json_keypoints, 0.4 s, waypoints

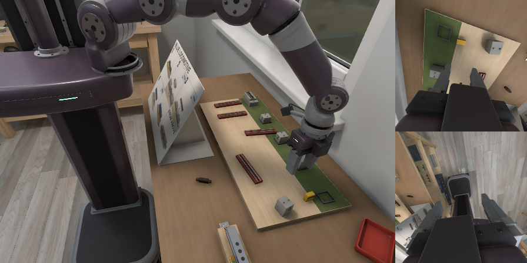R 344 -67 384, 0 0 -100, 0 -100 0, 94. L 328 638 100, 1 0 -100, 13 -99 0, 48. Base. Camera 687 267 576, -75 17 -64, 22 98 1
{"right": {"points": [343.8, -67.0, 503.9, 343.6, -10.2, 383.8, 343.6, -124.2, 384.0]}, "left": {"points": [326.7, 637.8, 219.8, 332.4, 604.4, 99.8, 323.4, 671.6, 99.9]}, "base": [0.0, 0.0, 0.000]}

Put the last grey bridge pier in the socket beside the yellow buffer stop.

{"right": {"points": [343.9, -66.9, 503.9, 343.8, -9.9, 383.9, 343.8, -123.9, 383.9]}, "left": {"points": [393.8, 567.4, 211.4, 402.6, 534.2, 91.5, 385.3, 599.7, 91.2]}}
